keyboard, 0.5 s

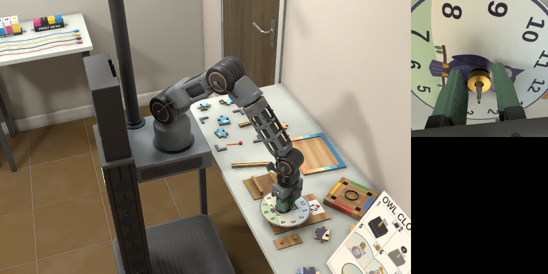R 233 1199 1165, 0 100 0, 77 0 64, 30. Base. Camera 1265, -2 61 79, 100 3 0

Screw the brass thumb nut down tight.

> q59
